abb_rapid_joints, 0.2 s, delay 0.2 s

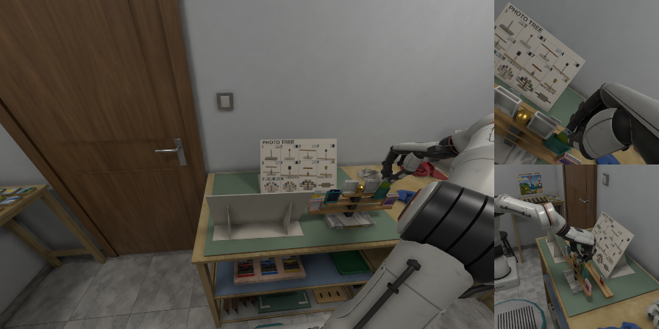R joints 60 21 69 13 84 -89, 505 -473 241, 8 2 -100, 100 -2 8, 0, tips 21 57 176, 33 75 178, 9 74 177, -14 61 79, -31 59 72. Torso joints 387. Base. Camera 30 146 636, 84 -8 -53, -9 -100 0
MoveAbsJ [59.6,21.4,68.8,13.3,83.9,-89.0], vmax, fine, tool0;
g_MoveTo 0.0;
Set_thumb [21.2,57.2,176.0];
Set_index [33.0,75.3,177.6];
Set_middle [9.4,74.3,177.3];
Set_ring [-14.5,61.2,79.4];
Set_little [-31.3,59.5,72.4];
Set_torso [387.2];
Set_base [0.0,0.0,0.0];

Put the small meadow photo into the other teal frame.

MoveAbsJ [59.2,20.4,70.8,13.9,82.0,-90.2], vmax, fine, tool0;
Set_thumb [23.5,74.8,169.5];
Set_index [31.3,67.3,174.5];
Set_middle [8.4,65.6,172.6];
Set_ring [-15.0,61.0,79.6];
Set_little [-30.7,59.4,72.5];
